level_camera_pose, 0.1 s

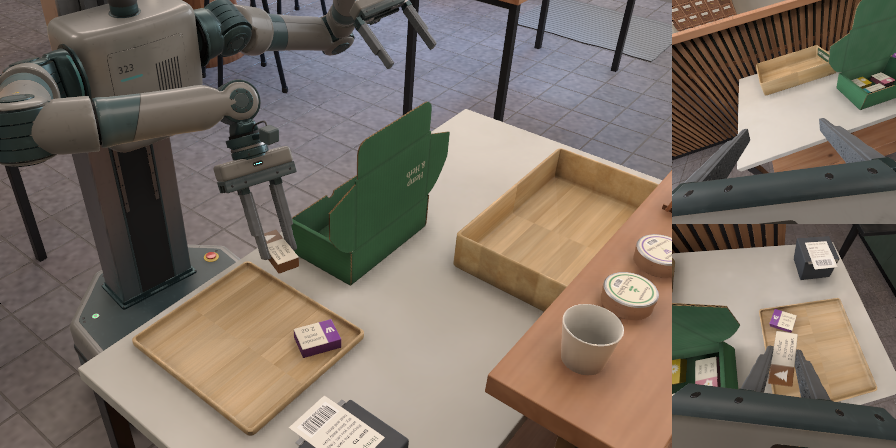R -106 793 972, 25 86 -45, -87 0 -50, 39. L 173 719 1618, 54 57 -61, -78 7 -62, 128. Base. Camera 927, 0 61 80, 100 1 0
R474698493525586455413500450039 L543680654554557439422507438128 B500500500

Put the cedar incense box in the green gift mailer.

R483696510532586460421500438033 L543680654555557439422507438128
